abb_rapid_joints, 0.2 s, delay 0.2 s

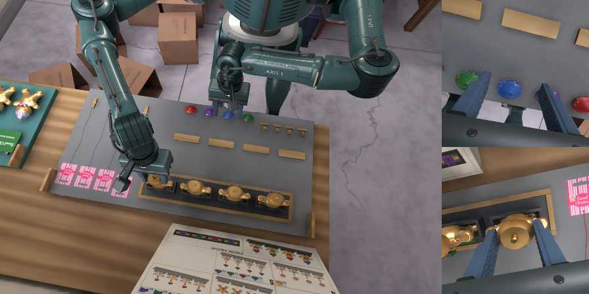R joints 98 33 -101 70 92 -75 -145, 619 -218 121, 22 1 -98, 4 -100 0, 44. L joints 96 4 -99 104 83 -83 -79, 369 -61 80, 18 1 -98, 2 -100 -1, 62. Torso joints 330. Base. Camera 733 -22 746, -35 -6 -94, -17 98 1
T_ROB_R: MoveAbsJ [98.4,32.7,-101.4,69.7,91.9,-75.3,-145.1], vmax, fine, tool0;
T_ROB_R: g_MoveTo 43.7;
T_ROB_L: MoveAbsJ [95.6,4.3,-98.7,104.1,83.5,-83.0,-78.7], vmax, fine, tool0;
T_ROB_L: g_MoveTo 61.7;
Set_torso [330.2];
Set_base [0.0,0.0,0.0];

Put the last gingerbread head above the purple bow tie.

T_ROB_R: g_MoveTo 34.2;
T_ROB_L: MoveAbsJ [95.1,4.5,-98.9,104.5,83.1,-82.6,-78.6], vmax, fine, tool0;
